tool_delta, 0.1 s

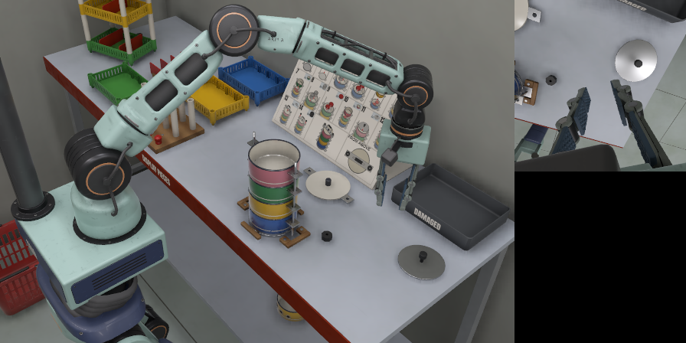R 293 838 945, 0 100 1, 96 1 -29, 36. Base. Camera 1011, 0 63 78, 100 0 0

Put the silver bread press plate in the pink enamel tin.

R496536537499500503500 B500500500
